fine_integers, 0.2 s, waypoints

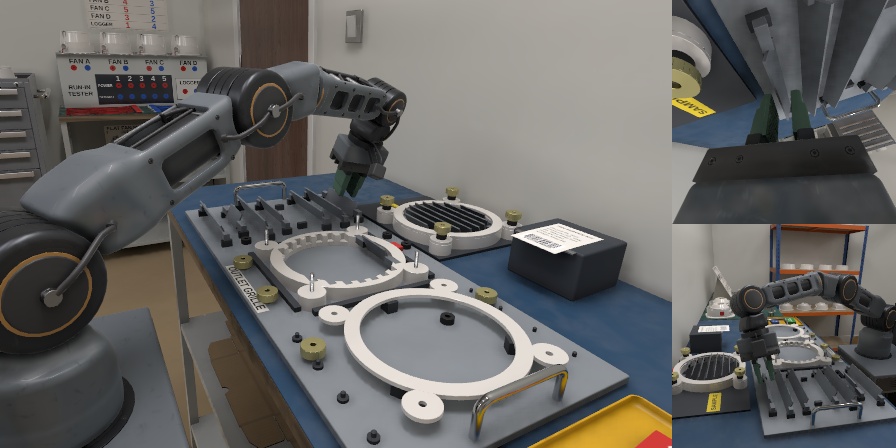R 587 324 866, -19 31 -93, -98 0 20, 19. Base. Camera 132 -475 1129, 45 82 -35, 88 -47 3
58745,32432,86649,-20958,21673,5565,1903,0,0,0

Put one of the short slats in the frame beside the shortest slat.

58474,32818,85379,-20948,21660,5628,1903,18,0,2
